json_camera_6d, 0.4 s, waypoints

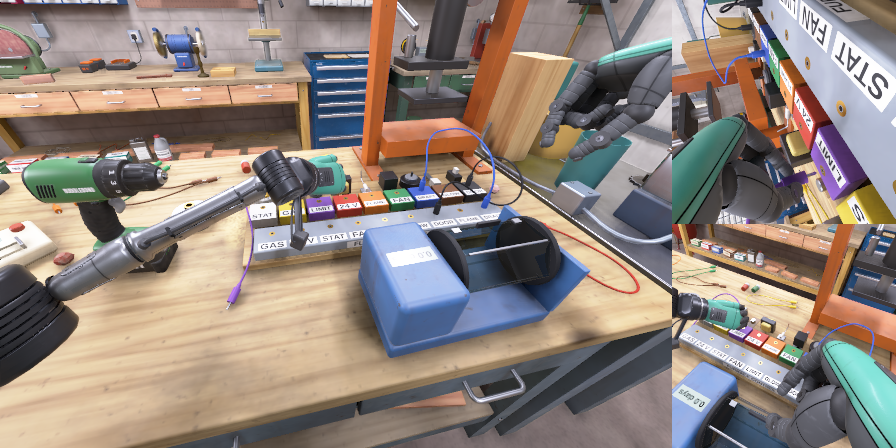R 276 -98 318, -46 78 43, -35 -60 72, 10, tips 15 29 124, 15 65 125, 7 44 74, -10 40 66, -21 39 59. L -37 -84 603, -28 -7 96, -95 17 -26, 1, tips 19 -35 124, 16 -58 126, 7 -44 66, -10 -41 59, -22 -41 53. Base. Head -4 33. Camera 408, 1 -77 -64
{"right": {"position": [0.276, -0.098, 0.318], "rotation": [-0.817, -0.177, -0.549, -0.352, -0.600, 0.718], "gripper": 0.010, "thumb": [0.015, 0.029, 0.124], "index": [0.015, 0.065, 0.125], "middle": [0.007, 0.044, 0.074], "ring": [-0.010, 0.040, 0.066], "little": [-0.021, 0.039, 0.059]}, "left": {"position": [-0.037, -0.084, 0.603], "rotation": [0.148, 0.983, 0.112, -0.950, 0.173, -0.260], "gripper": 0.001, "thumb": [0.019, -0.035, 0.124], "index": [0.016, -0.058, 0.126], "middle": [0.007, -0.044, 0.066], "ring": [-0.010, -0.041, 0.059], "little": [-0.022, -0.041, 0.053]}, "base": [0.000, 0.000, 0.000], "head": [-0.065, 0.568]}

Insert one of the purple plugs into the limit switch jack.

{"right": {"position": [0.276, -0.097, 0.318], "rotation": [-0.817, -0.177, -0.549, -0.353, -0.600, 0.718], "gripper": 0.010, "thumb": [0.015, 0.029, 0.124], "index": [0.015, 0.065, 0.125], "middle": [0.006, 0.044, 0.074], "ring": [-0.010, 0.040, 0.066], "little": [-0.021, 0.039, 0.059]}, "left": {"position": [-0.037, -0.080, 0.606], "rotation": [0.143, 0.984, 0.104, -0.950, 0.167, -0.266], "gripper": 0.000, "thumb": [0.018, -0.040, 0.123], "index": [0.017, -0.052, 0.123], "middle": [0.007, -0.044, 0.066], "ring": [-0.010, -0.041, 0.059], "little": [-0.021, -0.041, 0.053]}, "base": [0.000, 0.000, 0.000], "head": [-0.065, 0.568]}
